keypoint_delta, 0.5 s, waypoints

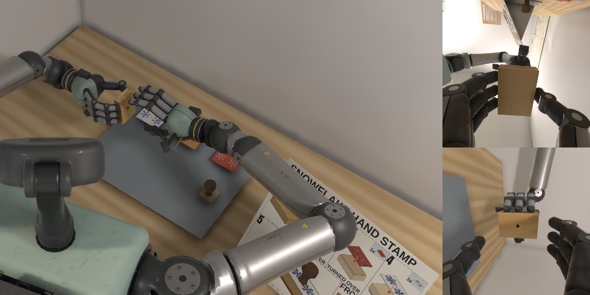R -44 1393 1197, -84 26 48, -25 -97 8, 94, tips 0 -57 145, 23 55 147, 0 55 147, -23 55 147. L -101 1404 1228, 83 -12 -55, 55 1 83, 47, tips 0 33 144, 23 -32 146, 0 -32 147, -23 -32 146. Base. Camera 1603, 8 78 62, 99 -10 0

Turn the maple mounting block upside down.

R554495550547543454490634398t500513500i500487500m500487500r500487500 L526480480475628499491628523t500485497i500509498m500510498r500510498 B500500500
